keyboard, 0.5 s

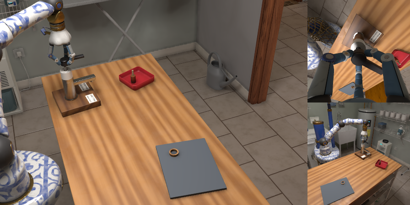R -406 786 1352, -1 100 -1, 88 1 48, 31, tips 0 -23 146, 21 12 146, -20 12 146. Base. Camera 1847, -2 60 80, 100 3 0

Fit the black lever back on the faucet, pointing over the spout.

> a2 f1 s1 q1 x15 thumb 0 8 -7 index -10 -5 -12 middle 9 -7 -13
